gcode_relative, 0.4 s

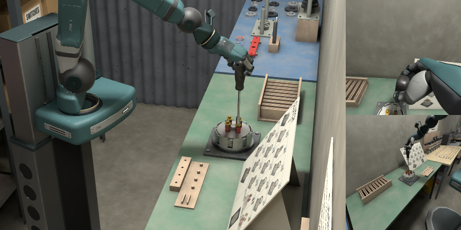R 467 301 299, 1 51 -86, 100 -4 -1, 28, tips 14 24 124, 24 66 125, 6 68 125. Base. Camera 1182 -1097 1041, -50 71 -50, 83 56 -2

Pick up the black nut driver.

G91 G1 X0.0 Y-2.4 Z-4.4 A9.5 B-0.2 C-6.9 S13.3
